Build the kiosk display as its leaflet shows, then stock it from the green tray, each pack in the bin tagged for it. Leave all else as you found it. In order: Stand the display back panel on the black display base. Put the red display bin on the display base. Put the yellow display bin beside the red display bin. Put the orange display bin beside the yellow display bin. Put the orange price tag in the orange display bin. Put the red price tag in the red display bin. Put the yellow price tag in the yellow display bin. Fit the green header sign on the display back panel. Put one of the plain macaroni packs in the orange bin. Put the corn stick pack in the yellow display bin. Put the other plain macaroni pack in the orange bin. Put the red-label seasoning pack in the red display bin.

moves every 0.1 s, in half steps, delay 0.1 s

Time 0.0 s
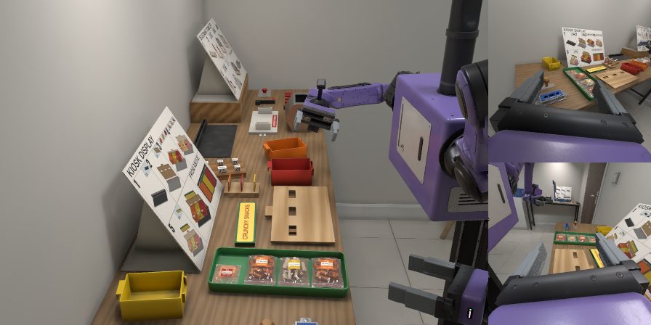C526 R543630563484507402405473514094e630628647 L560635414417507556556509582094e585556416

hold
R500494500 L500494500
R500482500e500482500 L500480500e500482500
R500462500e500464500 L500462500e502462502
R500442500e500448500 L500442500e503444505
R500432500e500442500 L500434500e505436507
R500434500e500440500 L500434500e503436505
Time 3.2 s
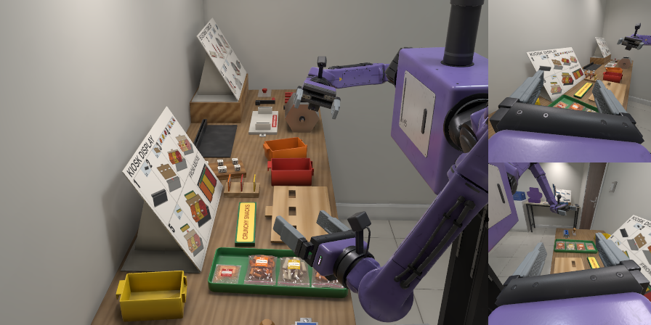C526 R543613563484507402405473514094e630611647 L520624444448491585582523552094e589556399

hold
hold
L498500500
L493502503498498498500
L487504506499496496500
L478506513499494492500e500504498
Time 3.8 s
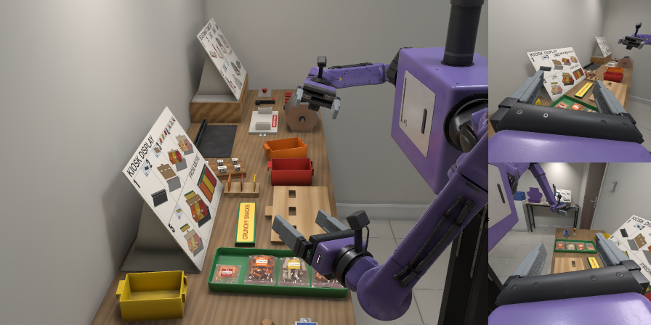C526 R543613563484507402405473514094e630611647 L519624444448492585582524552094e589556399

L469508517500492488500e503508494
L460512522498490486500e506512491
L453514525497488481500e503512492
L446516530495486479500e504512490
L442518533494484475500e504514490
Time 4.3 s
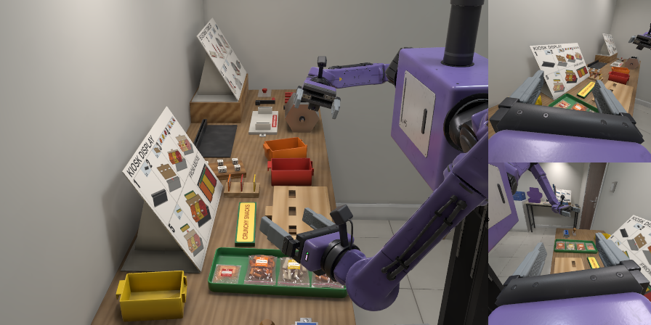C526 R543613563484507402405473514094e630611647 L513626448443497582580517557094e590557398

L437518536492482472500e506516489
L437518538491480468500e508516489
L437518538489480466500e506518489
L441516537487478466500e506518489
L445516536486478463500e508520487
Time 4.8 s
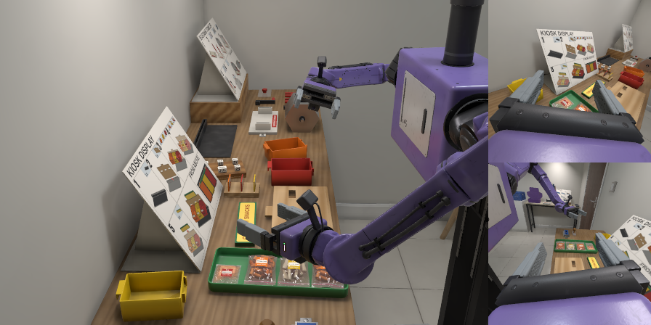C526 R543613563484507402405473514094e630611647 L501629455435512575576505565094e590561396

L450512532482476463500e510520487
L457508525480474462500e510522487
L465502518478474462500e510524487
L474496512478472462500
L483490503478472462500
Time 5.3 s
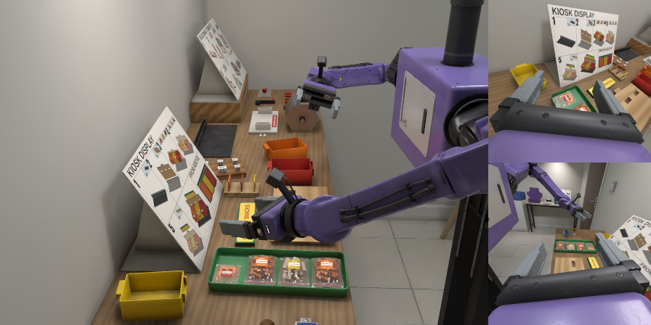C526 R543613563484507402405473514094e630611647 L492631460430536561565496576094e592565393

L493484495478470464500e514524486
L502480486478470464500e514528486
L511474480477468466500e517536483
L521470471479468466500e514528488
L530466466481466467500e514522490
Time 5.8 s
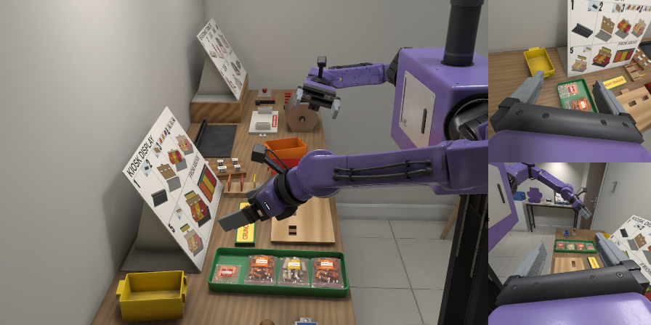C526 R543613563484507402405473514094e630611647 L491628459431560541548495588094e594569391

L536464463483466469500e514522490
L543464462483468471500e511520492
L545464461484468471500e510520491
L547464461488470474500e511514494
L549466463490472476500e509514495
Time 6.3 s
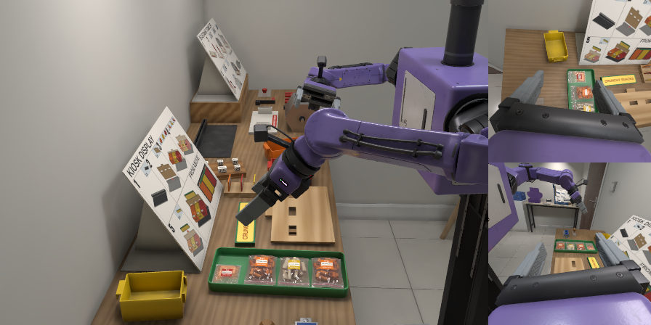C526 R543613563484507402405473514094e630611647 L498621452438576520527497596094e597574389

L548468465491474478500e511510496
L548472469493476481500e511510496
L543476475495478483500e507508497
L536480480496482485500e505508497
L529486484498486488500
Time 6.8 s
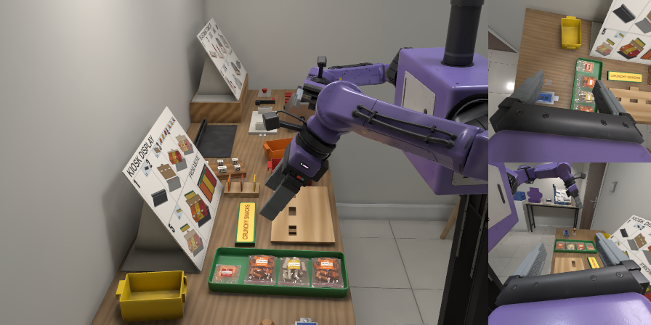C526 R543613563484507402405473514094e630612647 L507615446446584507511499599094e599577388

L520490489497490491500
hold
L507496497
hold
hold
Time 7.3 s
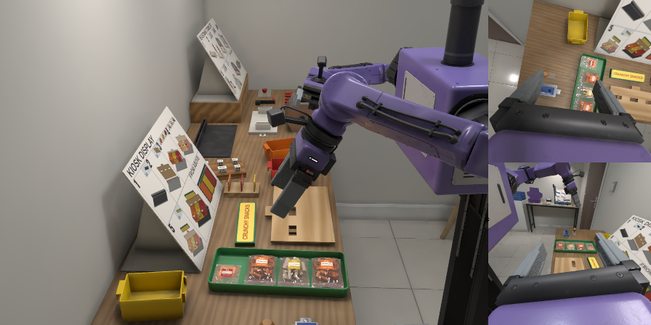C526 R543613563484507402405473514094e630611647 L510614444450586503506500600094e600577388

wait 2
R496496497498500500500
R485484493492504497500e485488508
R466470486483508491500e465468518
R441458476476514484500e443452527
R416456466472520475500e414438530
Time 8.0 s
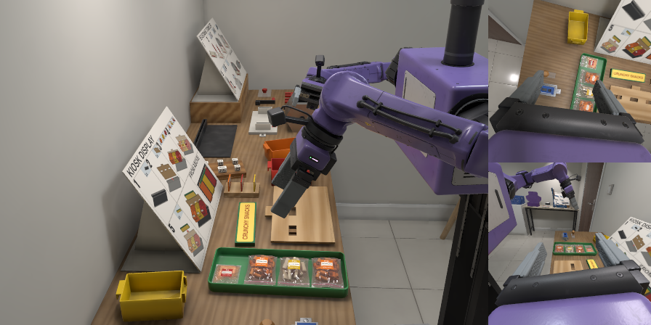C526 R540611562482503402404476517094e628610648 L510614444450587503506500600094e600577388

R394466454471526467500e394430531
R378486443475532455500e372430524
R373516434480536446500e360438511
R381548424492534440500e356450499
R402576421502530439500e362462487
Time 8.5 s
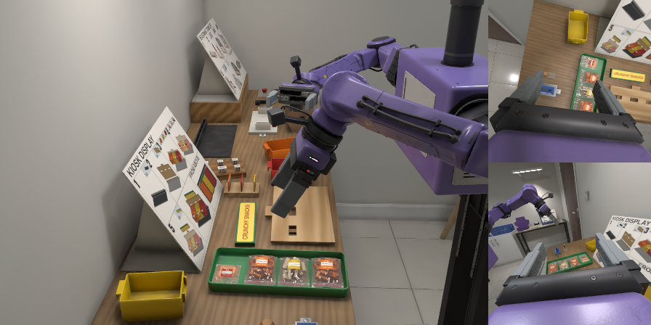C526 R520606552465493407406503535094e608598653 L510614444450586503506500600094e600577388

R428590421509524443500e375476482
R454588432512518449500e400488479 L500500500
R476570447510512461500
R489544468
R496522485
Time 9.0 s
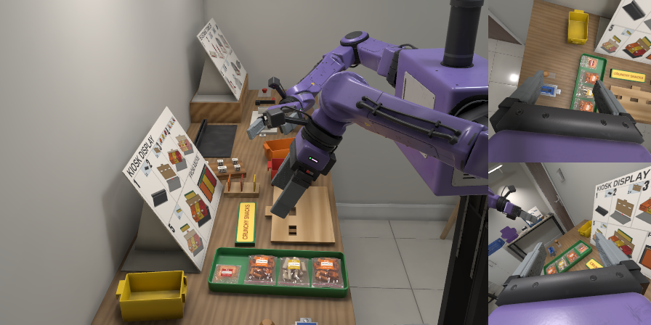C526 R508621539454511412418531547094e586593650 L510614444450587503506500600094e600578388

R499508494503500496500
R500502498502500498500
hold
hold
R500500500
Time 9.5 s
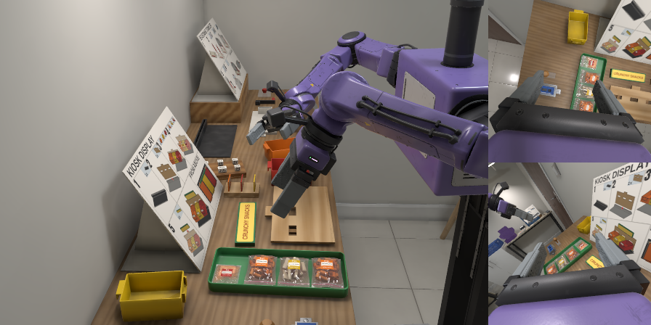C526 R508623538453514413419533548094e583593650 L510614444450587503506500600094e600578388

R498502500
R492504501504502501500
R480508501512506502500
R464514498522510504500
R452522498534512506500
R441530498544514505500e449480477
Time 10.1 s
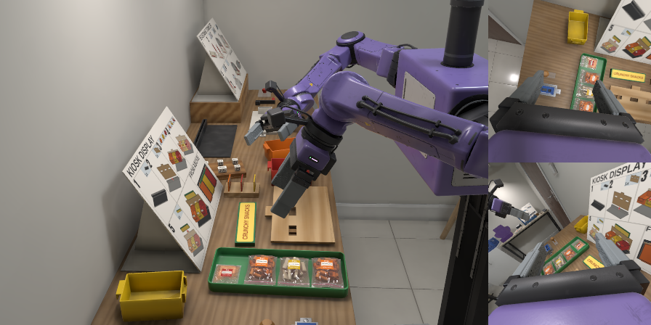C526 R506624538451518414420530552094e582592649 L510614444450587503506500600094e600578388

R435536501556512505500e440472470
R437538502566510503500e436468467
R446542505575504498500e432460458
R461540506584498494500e429456452
R479536507589490488500e430452448
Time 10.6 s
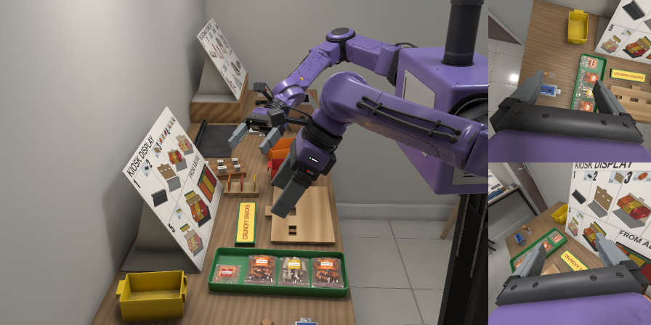C526 R494630538445544429423507564094e571587644 L510614444450587503506500600094e600577388

R501528508590482484500e431444438
R525518508589474478500e436442435
R547510508586466472500e441438429
R564498506581462465500e447440428
R578486505571458461500e453444427
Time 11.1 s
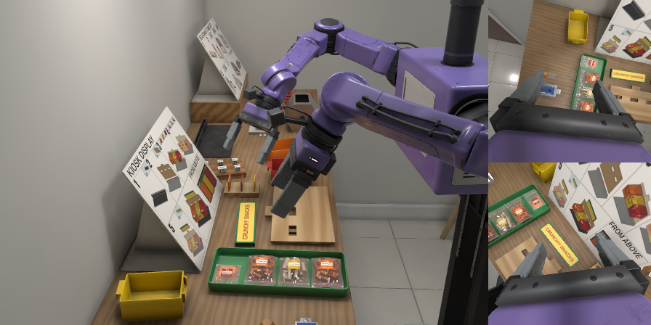C526 R493636539457581460416481551094e559578633 L510614444450587503506500600094e600577388

R585474502562458457500e461444429
R587468500554460458500e470450436
R583466500543464460500e475456441
R573468498534470467500e482464450
R557472497525476474500e488472464
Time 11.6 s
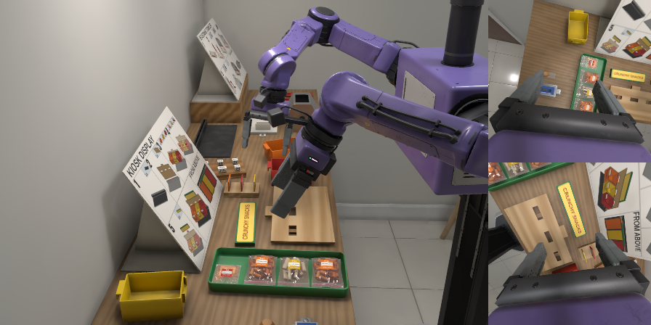C526 R508632540487599489403489520094e552568621 L510614444450587503506500600094e600577388

R539482498515484480500
R522490500
hold
R504498501
hold
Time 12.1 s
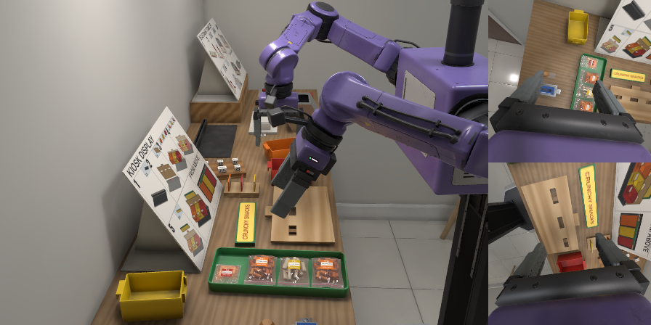C526 R516628539500600500400500508094e550564616 L510614444450587503506500600094e600577388

hold
hold
R500522502500500500481
R498548502
R497584504
R497610504
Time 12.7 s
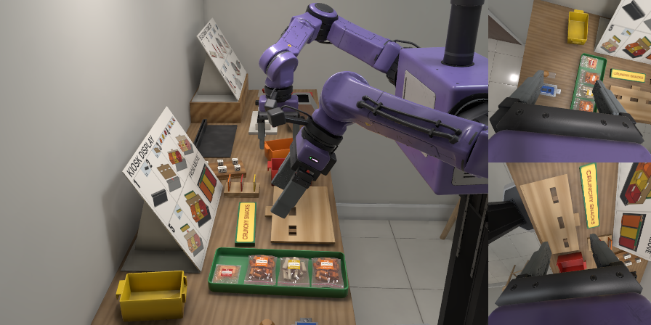C526 R516632539500600500400500508075e550565616 L510614444450587503506500600094e600577388

R497624504500500502500
R497624504
R500604502
R500582502
R502550500
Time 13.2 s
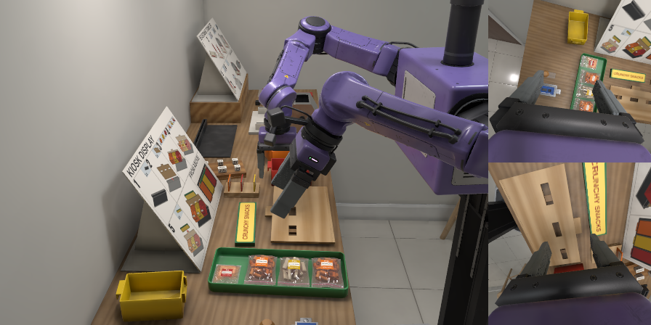C526 R516653540500600500400500508075e546574615 L510614444450587503506500600094e600577388

R500528500
R500510500
hold
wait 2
R500514502
R500530502
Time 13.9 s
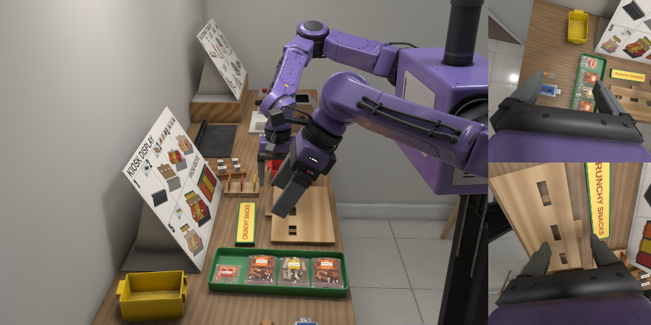C526 R516658540500600500400500508075e545577615 L510614444450587503506500600094e600577388

R499554504500498498500
R497570506
R497580506
R499584506
R499578504
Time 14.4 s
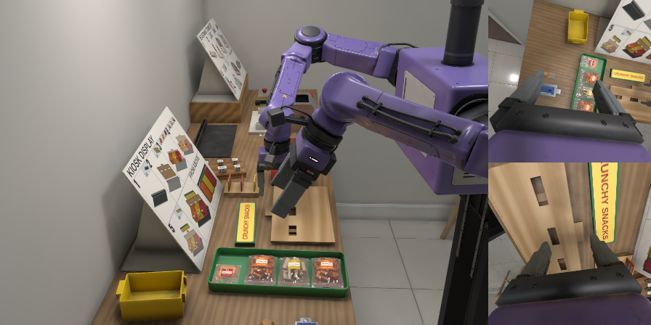C526 R515667541501600500400501507075e543582614 L510614444450587503506500600094e600577388

R500570502
R500556502
R500542500
hold
hold
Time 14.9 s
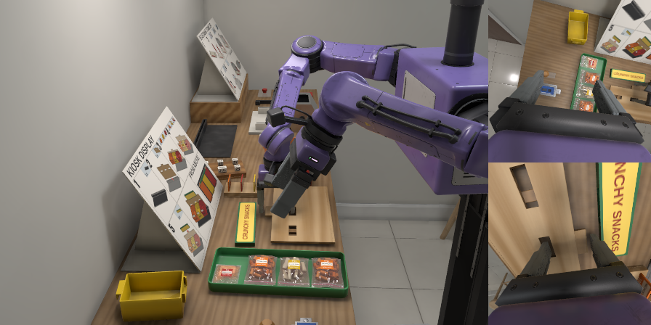C526 R515680541501600500400501507075e542588612 L510614444450587503506500600094e600577388

R500504500
hold
R500500500500500500460
R500500502500500500460
R500500502500500500460
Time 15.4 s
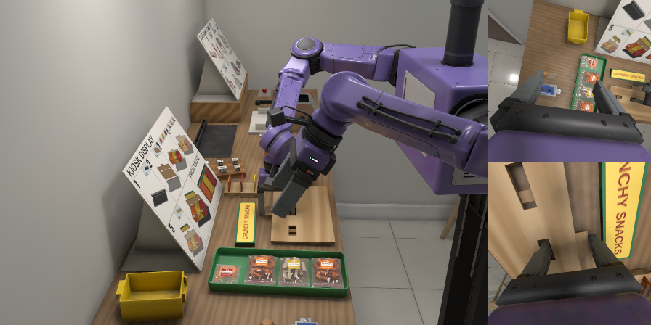C526 R515682541500600500400500507065e541589611 L510614444450587503506500600094e600577388

R500500502500500500490
R500500500500500500490
R500500500500500500490
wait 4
R500482500
R500460500
R499426504
R500400510
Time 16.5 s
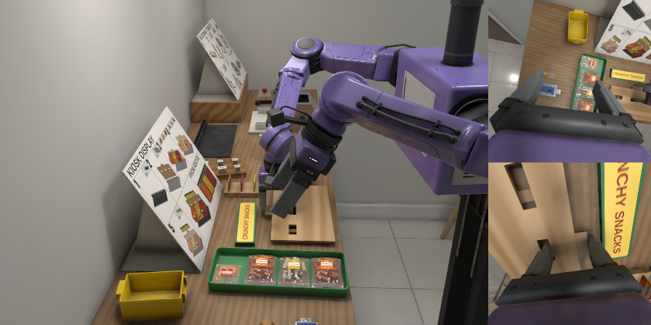C526 R515680541500600500400500507064e542588612 L510614444450587503506500600094e600577388

R499380516
R500372524
R497378542
R495390558e546456552
R494404560
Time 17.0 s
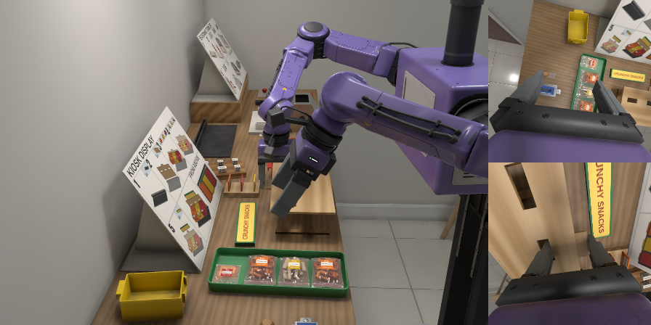C526 R515659545500600500400500507064e546577618 L510614444450587503506500600094e600577388

R496420548
R499444530
hold
hold
hold
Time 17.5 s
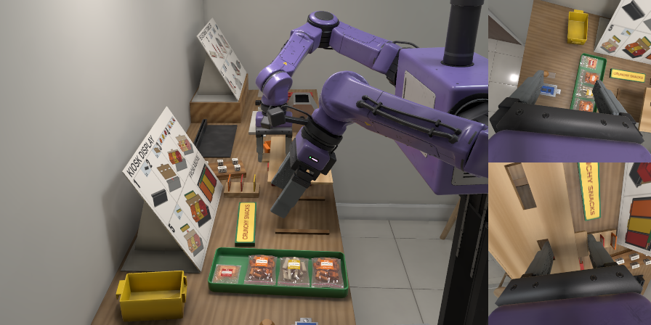C526 R514645553500600500400500507064e553572625 L510614444450587503506500600094e600577388

R500498502500500498500
hold
hold
hold
B500500496
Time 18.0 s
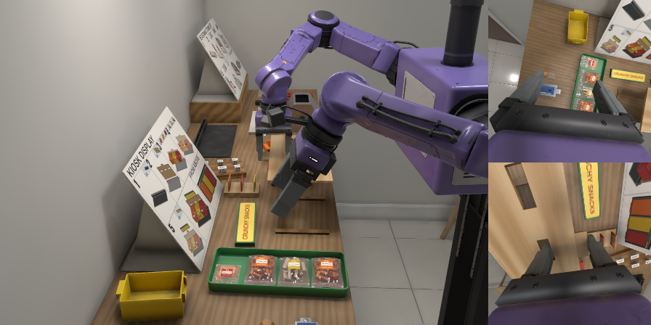C526 R514645553500600500400500507064e553572625 L510614444450587503506500600094e600577388

B500500489
B500500479
L500500502 B500500471
B500500463
L500500502 B500500455
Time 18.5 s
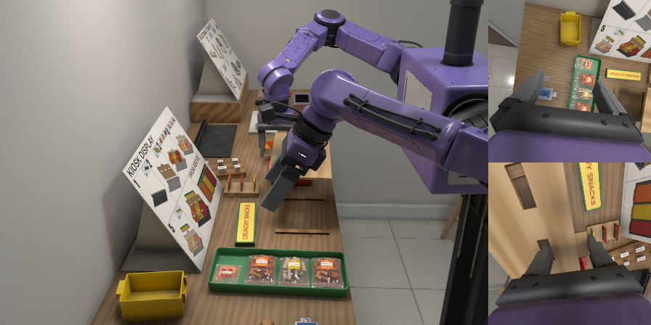C526 R516645560501600500401500513064e558572628 L506614451450587506512500599094e593577389

R502498502 L500500502 B500500447
B500500440
B500500434
B500500429
L500498502 B500500424
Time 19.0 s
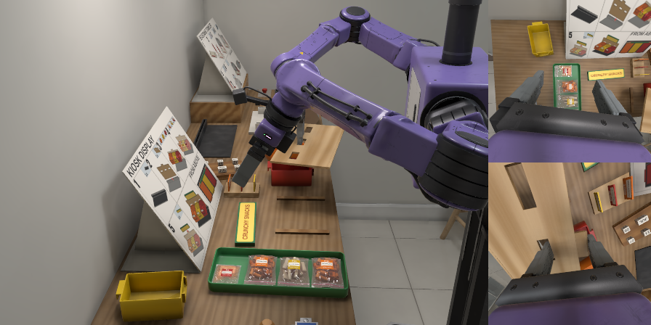C526 R526645581501600500405500533064e580572639 L494614477452587515531500595094e570577398

B500500419
B500500415
R502500502 L502500502 B500500412
B500500410
B500500409
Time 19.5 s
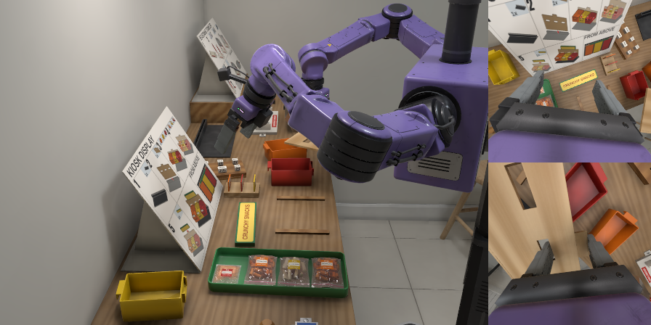C526 R548645607501600500419501558064e615572647 L488614517459587528557500582094e538577418

B500500409
B500500409
B500500411
B500500413
B500500416
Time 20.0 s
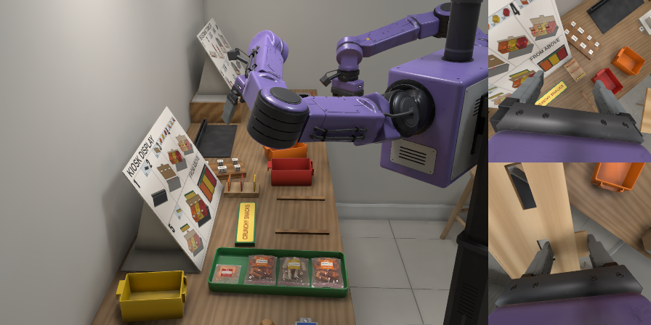C526 R579645628500600500440501580064e655572645 L494614560469587540580500561094e511577451

B500500419
B500500425
B500500430
B500500436
R498498498 L498498498 B500500443
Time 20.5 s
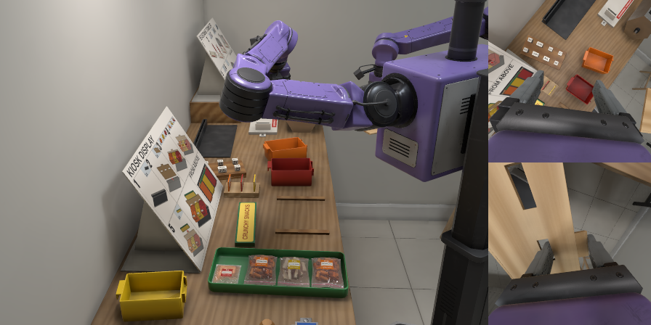C526 R609645636500600500464501593064e688572632 L509614594481587546593500537094e496577485

B500500450
B500500458
L498500498 B500500465
R498498500 B500500474
L498500498 B500500482
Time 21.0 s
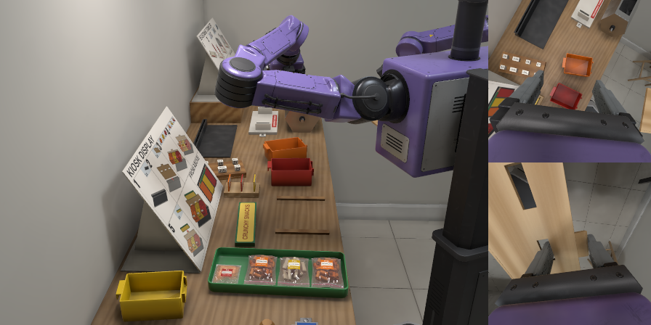C526 R627645638500600500479500598064e706572621 L521614611488587549597500523094e492577507

R496498499 L499500496 B500500491
B505500497
L498500498 B517500500
B532500501
B546500501
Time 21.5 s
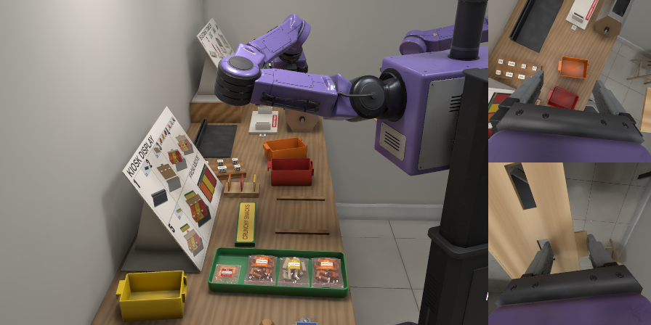C526 R629644640500600500481500598064e708572620 L523613615489586550598500520094e491577514

B557500500
B564500500
B565500500
B561500500
B553500500
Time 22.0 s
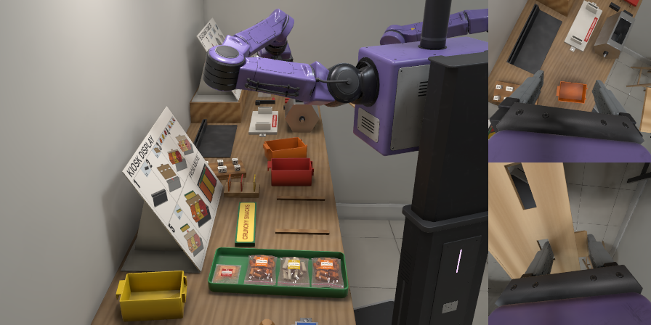C526 R620645670500600499481501598064e700572647 L514614645490587549598500520094e483577540

B542500500
B528500500
hold
B502500506
B499500516
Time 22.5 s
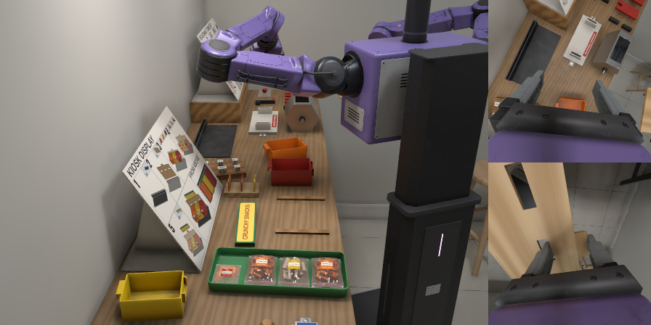C526 R615645685500600499481501598064e695572665 L509614660490587549598500520094e478577558

B500500530
L496502501 B500500541
B500500552
L496500497 B500500561
R499496496 B500500569
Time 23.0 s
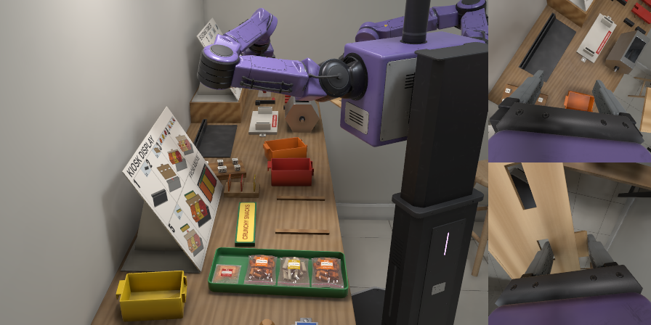C526 R600645684500600499469501595064e684572672 L498614646483587547595500533094e480577543

L499498494 B500500575
B500500580
R498500500 B500500584
B500500586
B500500587
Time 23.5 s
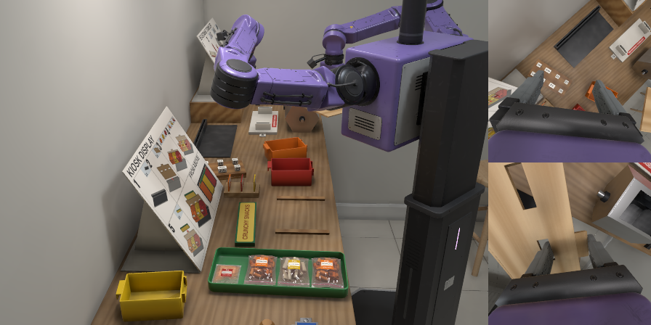C526 R569645676501600500444501583064e654572687 L481614611471587541582500557094e490578509

B500500585
B500500581
B500500576
B500500570
B500500562
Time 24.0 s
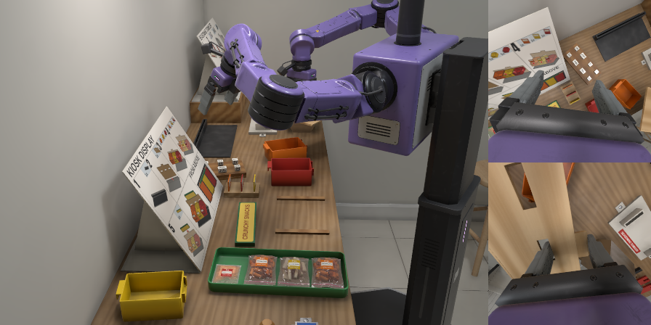C526 R540645659501600500423501564064e618572694 L474614573461587532563500577094e511578477

B500500552
L502500502 B500500541
R502498502 B500500530
B500500518
hold
